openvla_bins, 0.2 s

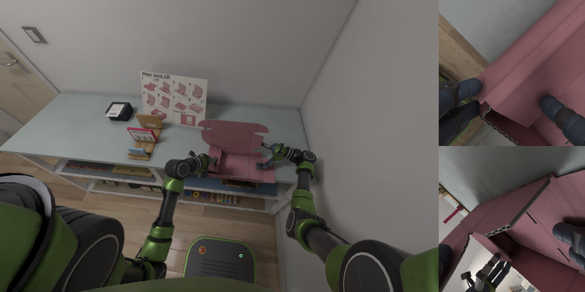R 197 57 861, -88 24 41, 34 92 20, 99, tips 0 -64 145, 12 45 147, -12 60 146. L -48 116 807, 24 34 91, 75 -66 5, 52, tips 0 34 146, 12 -35 146, -12 -35 147. Base. Head 7 54. Camera 1586, 0 -58 -81

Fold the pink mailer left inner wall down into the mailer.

128 128 128 128 128 128 212 128 128 128 128 128 128 128 128 128 129 127 129 132 131 125 101 128 128 128 128 129 129 128 128 128 128 128 128 128 128
